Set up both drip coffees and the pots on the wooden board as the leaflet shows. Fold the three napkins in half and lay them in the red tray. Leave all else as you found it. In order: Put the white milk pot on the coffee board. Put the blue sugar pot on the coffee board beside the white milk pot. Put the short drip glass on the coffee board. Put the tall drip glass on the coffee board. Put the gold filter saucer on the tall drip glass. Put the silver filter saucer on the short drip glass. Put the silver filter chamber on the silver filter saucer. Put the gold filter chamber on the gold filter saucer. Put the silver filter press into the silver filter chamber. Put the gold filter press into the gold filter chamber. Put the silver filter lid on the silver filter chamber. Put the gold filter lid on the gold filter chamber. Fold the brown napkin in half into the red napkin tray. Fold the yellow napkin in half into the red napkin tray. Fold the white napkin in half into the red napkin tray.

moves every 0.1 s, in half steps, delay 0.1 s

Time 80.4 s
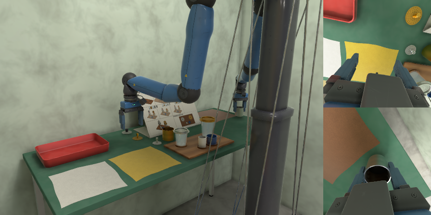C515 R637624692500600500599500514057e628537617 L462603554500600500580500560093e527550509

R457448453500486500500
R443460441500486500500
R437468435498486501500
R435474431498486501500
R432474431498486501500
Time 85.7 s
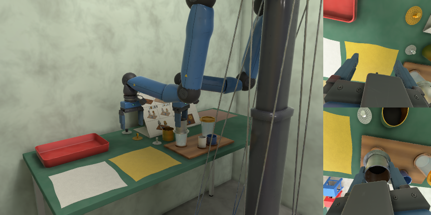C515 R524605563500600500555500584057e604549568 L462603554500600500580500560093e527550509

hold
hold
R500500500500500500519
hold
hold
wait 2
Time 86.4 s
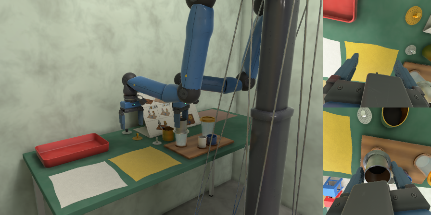C515 R524605563500600500555500584076e604549568 L462603554500600500580500560093e527550509

hold
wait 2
R502490499 L500500500500500500495
R502478499500502500500
R500462500500506500500
R501452502500510500500
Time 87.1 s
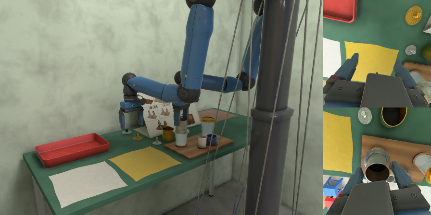C515 R524602563500600500555500583076e604549568 L462603554500600500580500560090e527550509

R506452506500510500500
R512460514500510500500
R528478528500510500500
R541492543500512500500
R554500557500514500500
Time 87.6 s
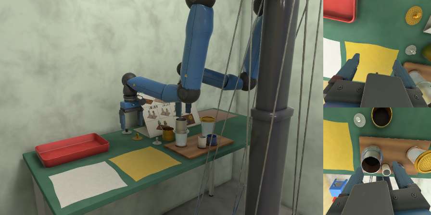C515 R528592567499600500563500577076e606550568 L462603554500600500580500560088e527550509

R563502565502516499500
R567502568502516499500
R565500569500516500500
R565502569500516500500
R567502568501516497500
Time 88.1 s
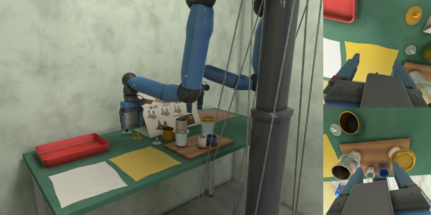C515 R545592586499600500574501567076e621551569 L462603554500600500580500560088e527550509

R568502567501516497500 L506500506500504500500
R568502567502516499500 L514500513500510500500
R570502566502516499500 L527498523500516500500
R572502565502516499500 L538498534500524500500
R571504563502516499500 L545500541500528500500
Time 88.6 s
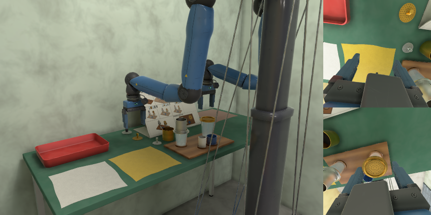C515 R564593604500600500584500555076e630550564 L466603558500600500585500553088e528550509

R571504563502516499500 L546502543500528500500
R571504563502516499500 L546502543500530500500
R572504565502516499500 L546502543500530500500
R572502565502516499500 L546500543502530499500
R573502562502516499500 L546500543502530499500
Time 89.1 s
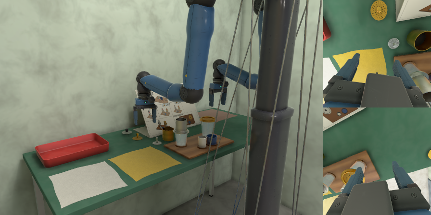C515 R582594619499600500590501543076e631550558 L477604569500600499595500530088e531551510

R575504558501516497500 L546502543500528500500
R579504556499516498500 L547506542500528500500
R582502550500518500500 L546508540502530499500
R587502542502518499500 L545510539502528499500
R591502533501518497500 L545514539500522500500
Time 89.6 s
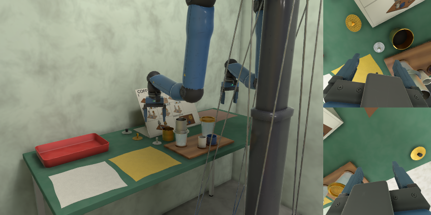C515 R603594635499600499596501528076e625550559 L490605580500600500600500502088e531550512

R593502525501518497500 L547518538500518500500
R594502515501518497500 L548522535500516500500
R596500507502518499500 L547524533502514499500
R596500498502516499500 L540524530502512499500
R593500490499516498500 L532520523500510500500
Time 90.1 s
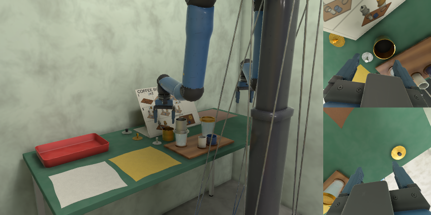C515 R631595640499600500600501509076e621551562 L504611591500600500599500483088e532550516

R584500486499516498500 L522514515500508500500
R574500485501512497500 L514508508
R559500487501510497500 L506502503502502499500
R545498490499508498500 L500500500
R531498494499506498500
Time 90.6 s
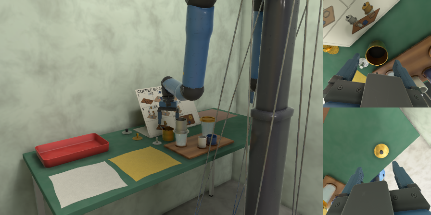C515 R650595637500600501600500497076e620551564 L508614595500600500597500478088e532550518

R519500496
R509500499
hold
R500500500
hold
L500500500
L500504500
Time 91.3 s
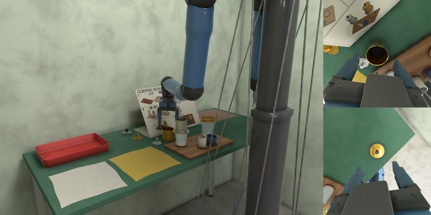C515 R654595636500600500600500495076e620551565 L508614595500600500598500478088e532550518

L500512500
L500524500
L500534500
L500540500
L499540498
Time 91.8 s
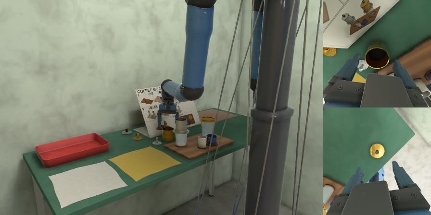C515 R654595636500600500600500495076e620551565 L508619595500600500598500478088e532549519

L499536498
L502528499
L502518499499500498500
L500512500
hold
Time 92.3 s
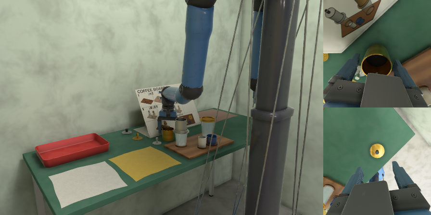C515 R654595636500600500600500495076e620551565 L508628594500600500598500478088e531549520

hold
hold
L500500500500500500494
hold
hold
L500498500500500500494
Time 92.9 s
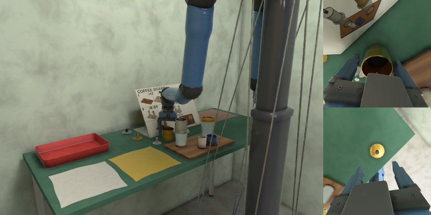C515 R654595636500600500600500495076e620551565 L508629594501600500598499478088e531549521

hold
L501500497500500500494
hold
L500500500501500502494
hold
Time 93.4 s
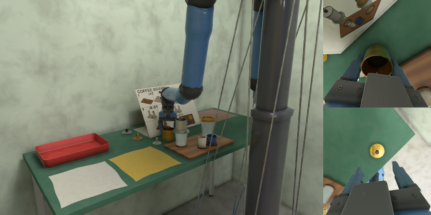C515 R654595636500600500600500495076e620551565 L508629594501600500598499478070e531549521

hold
hold
L500500500500500500494
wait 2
L500492500
L500480500
L500462500
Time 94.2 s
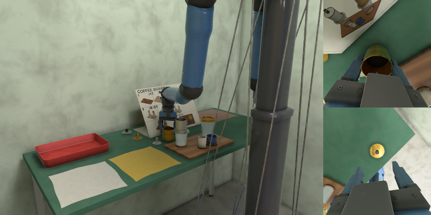C515 R654595636500600500600500495076e620551565 L508627594500600500598500478068e531549520

L503444501
L513430502
L523424503
L535426505
L548432507
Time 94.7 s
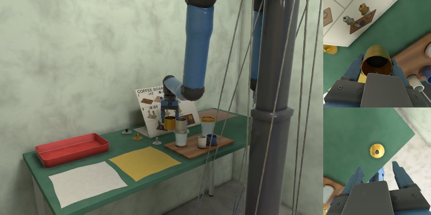C515 R654595636500600500600500495076e620551565 L511612595500600501598500478068e532550518

L558440508
L564446507
L570454506
L575462503
L580474498
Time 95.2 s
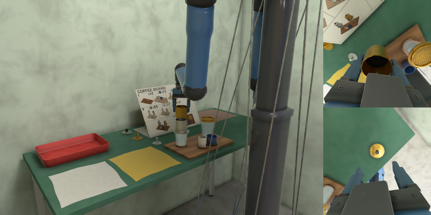C515 R654595636500600500600500495076e620551565 L529595597500600500598501478068e535550518

L582484494
L583490491
L582494490499500498500
L577498490
L571500491
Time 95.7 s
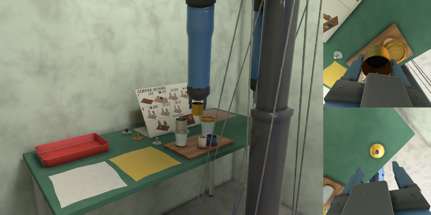C515 R654595636500600500600500495076e620551565 L551592595500600500598500478068e539550518

L556504493
L541510495
L526512497
L512510497
hold
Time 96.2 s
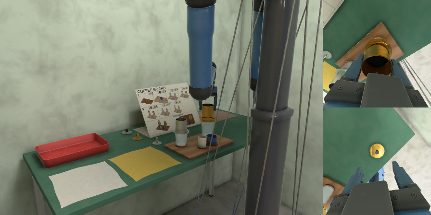C515 R654595636500600500600500495076e620551565 L563594594500600500598500478068e541550518

L502502499
hold
hold
hold
L500502500
L499508498
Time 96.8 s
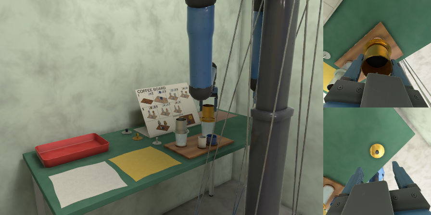C515 R654595636500600500600500495076e620551565 L564595593500600500598500478068e541550518

L499510498
L500510500
L502510499
L501510497
L499510498
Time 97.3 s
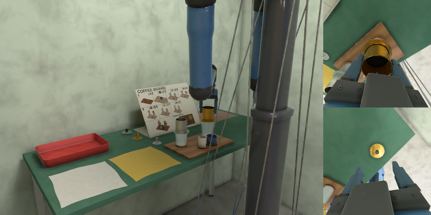C515 R654595636500600500600500495076e620551565 L564598593500600500598500478068e541550518

L500510500
L500506500
L500498500
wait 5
L500500500500500500517
hold
hold
hold
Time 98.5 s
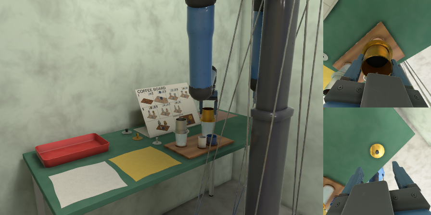C515 R654595636500600500600500495076e620551565 L564599593500600500598500478068e541550517

hold
hold
hold
hold
L500492500
L500480500
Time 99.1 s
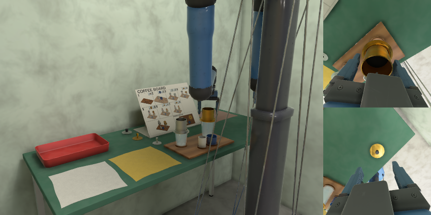C515 R654595636500600500600500495076e620551565 L564599593500600500598500478085e541550517

L500466500
L500456500
L496456500
L487466501500498500500
L467482503
